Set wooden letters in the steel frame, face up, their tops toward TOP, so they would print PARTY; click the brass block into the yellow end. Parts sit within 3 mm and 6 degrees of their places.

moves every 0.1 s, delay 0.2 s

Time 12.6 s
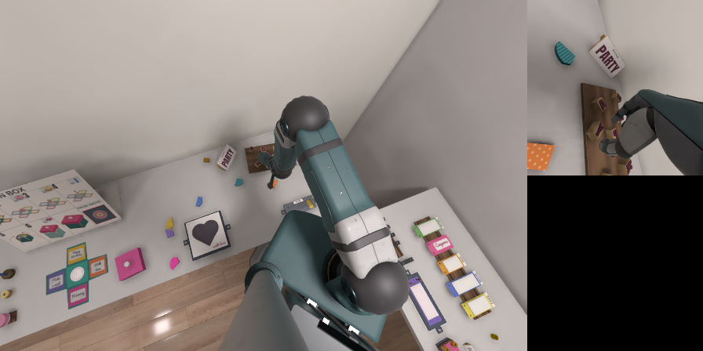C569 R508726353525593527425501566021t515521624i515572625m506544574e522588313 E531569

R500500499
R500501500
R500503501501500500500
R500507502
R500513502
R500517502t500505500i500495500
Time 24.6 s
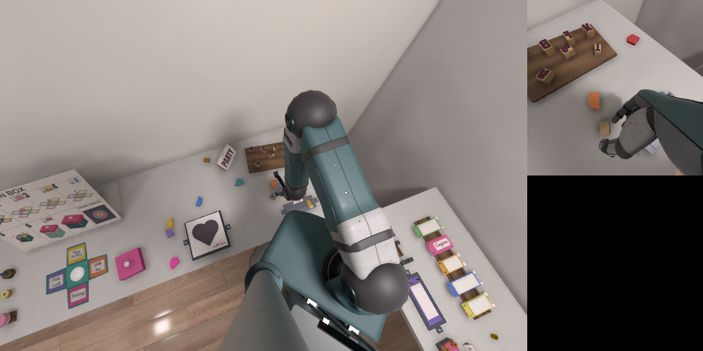C569 R516728312437578498562552559022t515521624i515572626m506543574e525591315 E531569

R501503493536484498500
R500503494526490499500
R500504497515495500500
hold
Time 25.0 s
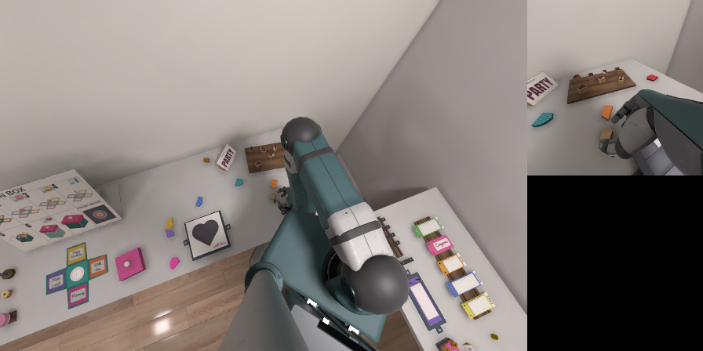C569 R517728310436574522540508591022t515521624i515572626m506543574e525616315 E531569

hold
hold
R500501499500500500500
hold
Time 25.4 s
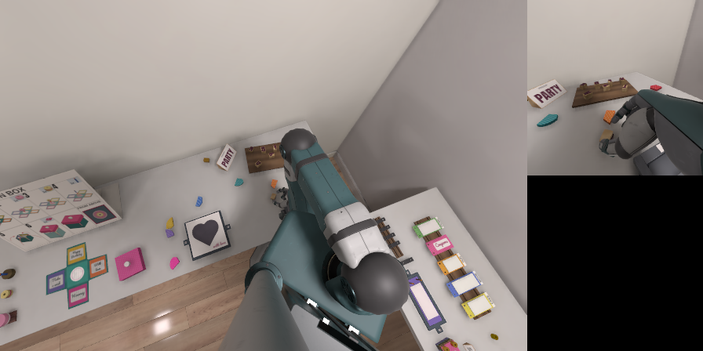C569 R517729310435572527538500592022t515521624i515572626m506543574e525620315 E531569

R500501500
R498503503
R496507505500499500500
R494514506
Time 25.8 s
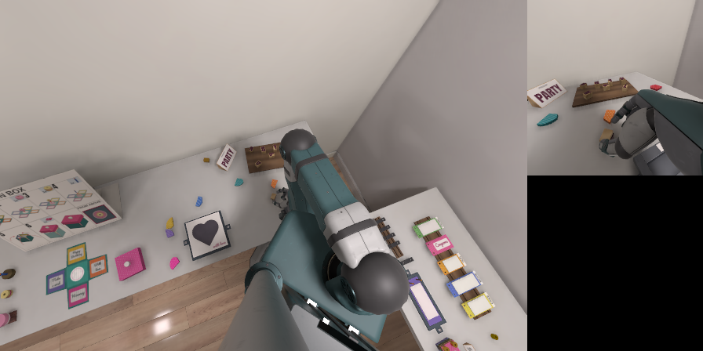C569 R517729310435572526538500593022t515521624i515572626m506543574e525620315 E531569

R495518506500499500500t500504500i500495500
R497516504
R499510501t500504500i500494500
R500504500t500503501i500494500
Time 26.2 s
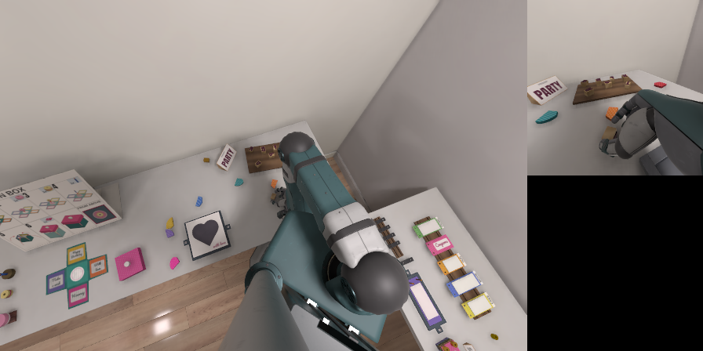C569 R514735313435571526537500593019t515523624i515570626m506543574e524625314 E531569

Rt500503501i500494500
Rt500499500i500498500
Rt500504498i501496498
Rt500509497i501492497m500500497
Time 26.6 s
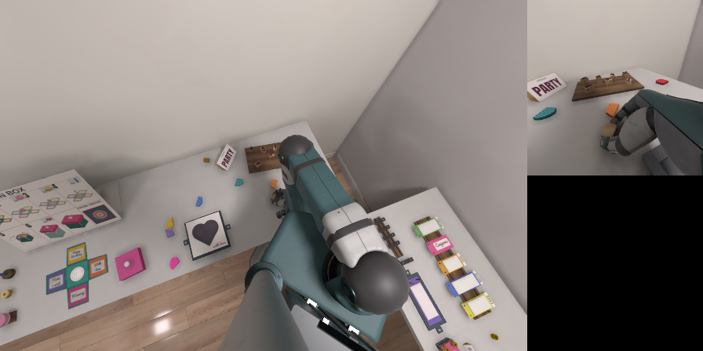C569 R514737313435571526537500593014t516525625i515565626m506544574e524625313 E531569

Rt500511497i501490497
Ri501491498m500500497
R500494500t501510498m500500497
R500488500m500500497
